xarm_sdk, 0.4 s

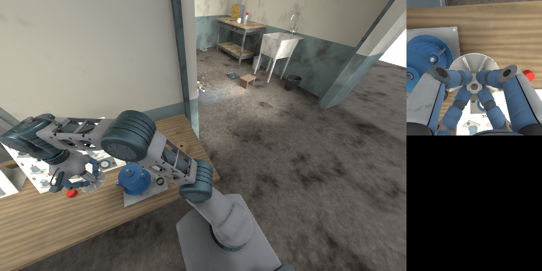R 416 461 206, 1 1 -100, 73 68 1, 17, tips 0 -17 157, 17 0 157, 0 18 157, -18 0 157. Base. Camera 13 133 734, 62 -27 -74, -39 -92 0
arm.set_servo_cartesian([415.7, 461.4, 206.1, 179.4, -0.1, 132.8])
arm.set_gripper_position(88)
arm.move_thumb(0.0, -17.1, 157.3)
arm.move_index(17.4, 0.0, 157.4)
arm.move_middle(0.0, 18.5, 157.2)
arm.move_ring(-18.2, 0.0, 157.1)
base.move(0.0, 0.0, 0.0)

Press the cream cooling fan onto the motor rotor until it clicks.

arm.set_servo_cartesian([420.7, 359.4, 231.0, 179.9, -0.4, 135.0])
arm.set_gripper_position(10)
arm.move_thumb(0.0, 8.1, 141.8)
arm.move_index(-16.8, 0.0, 133.0)
arm.move_middle(0.0, -15.6, 133.6)
arm.move_ring(15.8, 0.0, 132.8)
